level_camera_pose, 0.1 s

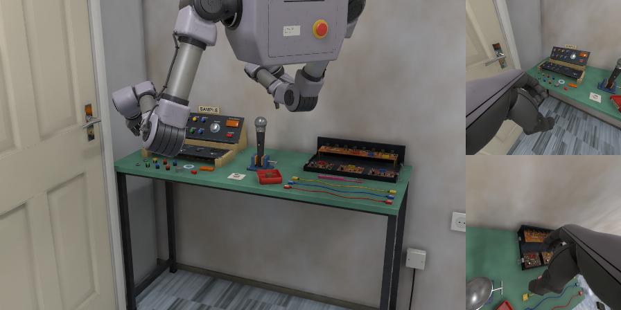R 211 458 2038, 0 100 0, 88 0 47, 69, tips 15 4 124, 24 88 125, 5 89 125, -11 40 66, -27 38 60. L -269 486 1704, 49 83 25, 44 2 -90, 40, tips 15 -19 124, 23 -74 125, 5 -74 125, -11 -40 66, -27 -37 59. Base. Camera 744, 0 31 95, 100 1 0
R553615759500600500588500547069t500500500i500500500m500500500r500500500l500500500 L433621676549583525544502410040t500500500i500500500m500500500r500500500l500500500 B500500500

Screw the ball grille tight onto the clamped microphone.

done
